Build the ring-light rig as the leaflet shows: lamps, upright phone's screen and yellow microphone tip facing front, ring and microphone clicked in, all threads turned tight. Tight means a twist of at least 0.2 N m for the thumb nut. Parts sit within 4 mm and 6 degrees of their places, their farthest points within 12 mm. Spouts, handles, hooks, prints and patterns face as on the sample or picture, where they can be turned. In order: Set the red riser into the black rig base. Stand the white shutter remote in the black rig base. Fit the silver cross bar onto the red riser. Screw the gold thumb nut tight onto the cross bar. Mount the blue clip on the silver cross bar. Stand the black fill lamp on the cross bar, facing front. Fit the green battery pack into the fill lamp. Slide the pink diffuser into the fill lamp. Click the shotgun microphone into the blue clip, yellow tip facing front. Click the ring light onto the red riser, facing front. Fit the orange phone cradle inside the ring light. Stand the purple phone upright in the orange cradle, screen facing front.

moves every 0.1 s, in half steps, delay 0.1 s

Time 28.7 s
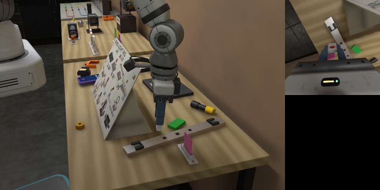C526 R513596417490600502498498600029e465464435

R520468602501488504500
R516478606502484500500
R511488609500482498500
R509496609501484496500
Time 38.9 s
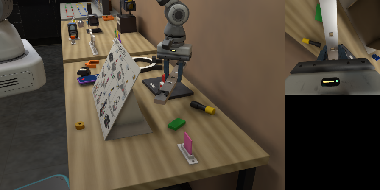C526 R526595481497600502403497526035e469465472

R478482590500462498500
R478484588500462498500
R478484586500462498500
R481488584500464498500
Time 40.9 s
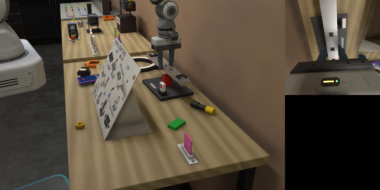C526 R525602520499600500406499465035e469474495

R504518501
R500516500
R498516500
R498516500
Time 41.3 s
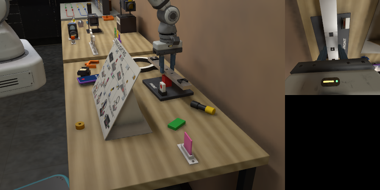C526 R526606520499600500406499465035e470477496

R500520498
R500512498
hold
hold
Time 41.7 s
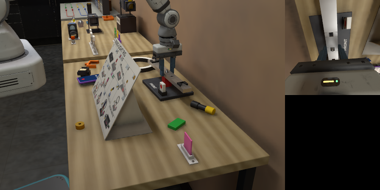C526 R526608520499600500406500465035e471479496

R500502498498500500514
R500500498
R500500498500500500500
hold
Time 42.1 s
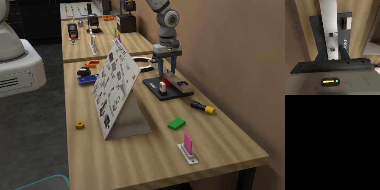C526 R526609520500600500406499465049e471479496

R500498500
hold
hold
R500480500
R500458500
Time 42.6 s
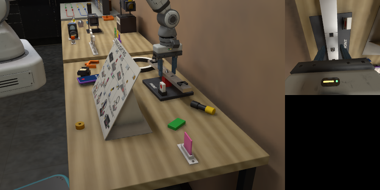C526 R526607520499600500406499465049e471478496

R500436500
R498422500
R500404500
R500396500
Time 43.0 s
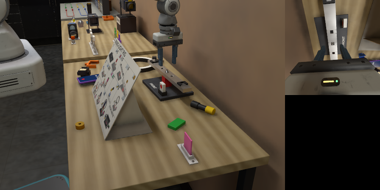C526 R526592520500600500406500465049e465468494

R500410498
R500434498
R500464500
hold
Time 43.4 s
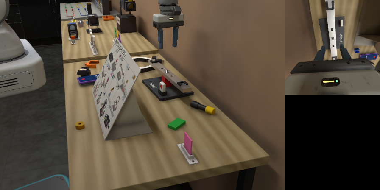C526 R526577520500600500406500465049e460461491

hold
R500500500
B499500500
B492500500
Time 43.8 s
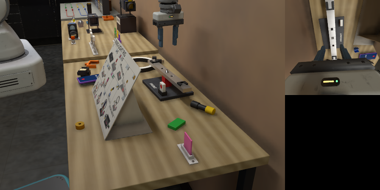C526 R526577520499600500406499465049e460460491

B479500500
B465500500
B455500501
B451500501
